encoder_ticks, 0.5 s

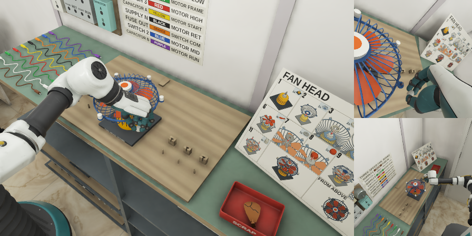R joints -11 67 105 31 -75 66, 389 -566 145, -11 -3 -99, 67 -74 -5, 5, tips 16 37 124, 24 57 125, 6 57 124, -10 41 57, -21 41 51. Torso joints 450. Base. Camera -34 -890 731, 62 29 -72, 44 -90 1
1920,2816,3248,2406,1196,2804,5,16,37,124,24,57,125,6,57,124,-10,41,57,-21,41,51,450,0,0,2048

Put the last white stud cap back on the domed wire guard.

2014,2751,3273,2354,1107,2859,0,16,43,122,22,53,123,6,55,123,-11,43,56,-22,42,51,450,0,0,2048
